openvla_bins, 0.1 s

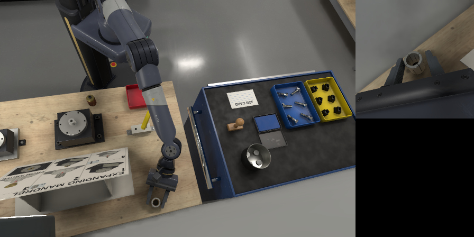R -84 319 845, -28 95 16, -96 -28 -4, 46. Base. Camera 936, 14 -37 -92

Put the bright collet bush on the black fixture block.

128 128 128 128 128 128 108 128 128 128
